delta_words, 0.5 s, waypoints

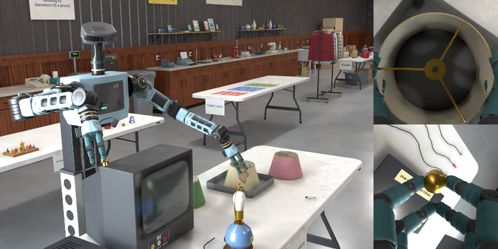R -297 417 1359, 24 86 -45, 11 -49 -87, 20, tips 19 -19 131, 19 18 131, -19 6 127, -19 -5 127. L 280 740 2254, 53 85 0, 0 0 -100, 112, tips 18 71 128, 19 -73 127, -19 -75 126, -19 74 126. Base. Camera 857, 0 22 98, 100 2 0

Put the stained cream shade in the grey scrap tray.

R right 0 close 14t500515494i500475488m500489495r500511494 L down 1 tipaway 0t500497501i500504502m500507503r500495502 B500500500
